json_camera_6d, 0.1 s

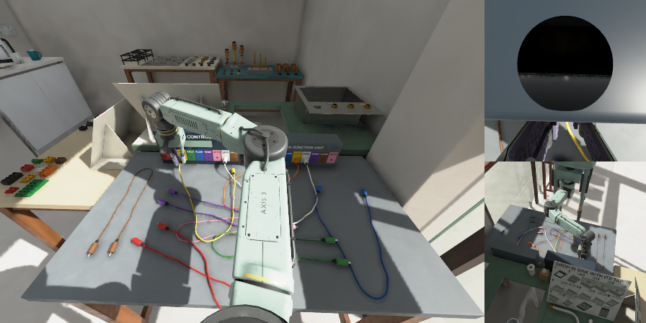R -250 -8 742, 0 65 76, 100 0 -1, 13. Base. Camera 516, 0 -78 -63
{"arm": {"position": [-0.250, -0.008, 0.742], "rotation": [0.007, -0.762, 0.648, 1.000, 0.005, -0.005], "gripper": 0.013}, "base": [0.000, 0.000, 0.000]}

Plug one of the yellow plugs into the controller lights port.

{"arm": {"position": [-0.249, -0.015, 0.750], "rotation": [0.015, -0.772, 0.635, 1.000, 0.012, -0.010], "gripper": 0.000}, "base": [0.000, 0.000, 0.000]}
